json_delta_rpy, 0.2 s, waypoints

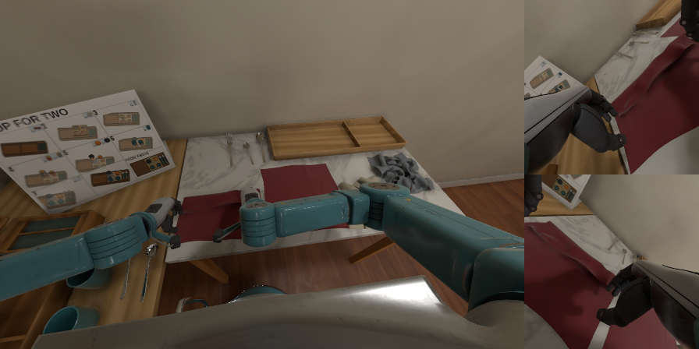R 372 -3 896, 6 0 -100, 100 0 6, 36, tips 15 21 124, 21 72 125, 4 73 125. L 371 221 896, 6 0 -100, -100 0 -6, 36, tips 15 -21 124, 22 -72 125, 4 -73 125. Base. Camera 127 -9 1401, 60 -8 -79, -13 -99 0

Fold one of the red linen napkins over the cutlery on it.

{"right": {"position": {"x": -6.1, "y": 2.9, "z": 6.3}, "rotation": {"roll": 0.0, "pitch": 3.2, "yaw": 0.0}, "grip": 0.40, "thumb": {"thumb_x": 0.2, "thumb_y": 0.1, "thumb_z": 0.0}, "index": {"index_x": 0.0, "index_y": -0.1, "index_z": 0.0}, "middle": {"middle_x": 0.0, "middle_y": 0.6, "middle_z": 0.0}}, "left": {"position": {"x": -5.6, "y": -0.1, "z": 6.1}, "rotation": {"roll": -0.1, "pitch": 3.3, "yaw": 0.0}, "grip": 0.39, "thumb": {"thumb_x": 0.1, "thumb_y": 0.6, "thumb_z": 0.0}, "index": {"index_x": 0.0, "index_y": 0.5, "index_z": 0.0}, "middle": {"middle_x": 0.0, "middle_y": 0.5, "middle_z": 0.0}}, "base": {"forward": -0.2, "left": 0.1, "turn_left": 0.0}}
